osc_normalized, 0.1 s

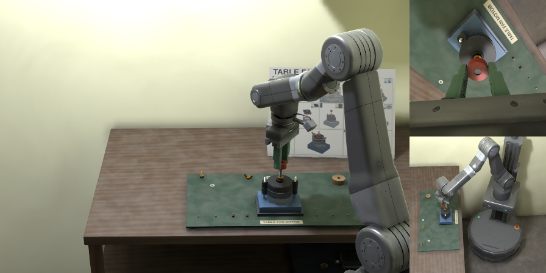R 401 -348 1015, 0 0 -100, 26 96 0, 30. Camera 20 1298 1965, 31 -83 -46, -94 -35 0

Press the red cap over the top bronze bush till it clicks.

[-0.001, -0.001, -0.027, 0.000, 0.000, 0.000, 1.00]
